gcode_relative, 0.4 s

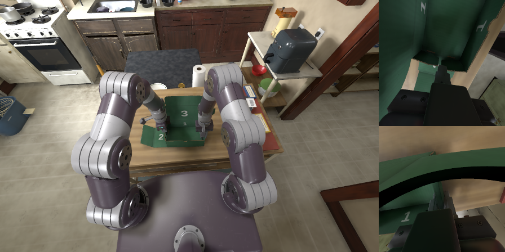R 411 -134 946, -12 -2 -99, -6 -100 2, 14. L 444 93 997, 0 -1 -100, -100 -2 0, 0. Base. Head -6 58. Camera 12 -8 1713, 53 -5 -85, -10 -99 0

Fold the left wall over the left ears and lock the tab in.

T1 G91 G1 X-0.4 Y0.7 Z0.1 A0.0 B0.0 C0.0 S0.0
T2 G91 G1 X-7.9 Y54.6 Z15.6 A-7.0 B0.8 C25.9 S0.0
